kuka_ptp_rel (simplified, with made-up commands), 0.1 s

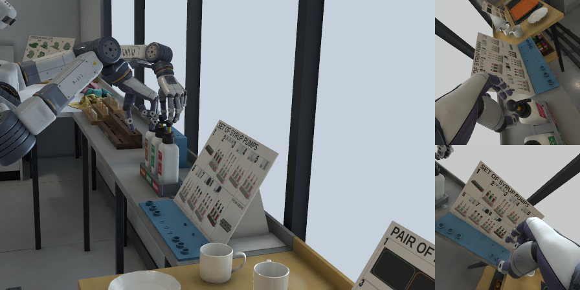R joints 141 93 -105 119 89 -89 27, 420 -423 312, 1 1 -100, 100 0 1, 23, tips 15 20 124, 15 73 125, 7 43 74, -10 40 66, -22 39 60. L joints 105 10 -94 67 120 -61 -27, 594 -93 258, 0 0 -100, -18 98 0, 38, tips 15 -21 125, 24 -74 125, 6 -74 125, -10 -40 66, -21 -39 59. Torso joints 632. Base. Camera 36 -1906 659, 36 90 -25, 93 -37 4

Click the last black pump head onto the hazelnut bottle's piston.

R: PTP_REL {A1 0.04, A2 -0.02, A3 0.04, A4 0.00, A5 0.04, A6 -0.07, A7 0.01}
R: GRIP(23.4)
L: PTP_REL {A1 1.69, A2 0.23, A3 -0.34, A4 0.56, A5 1.24, A6 -0.39, A7 0.59}
L: GRIP(38.3)
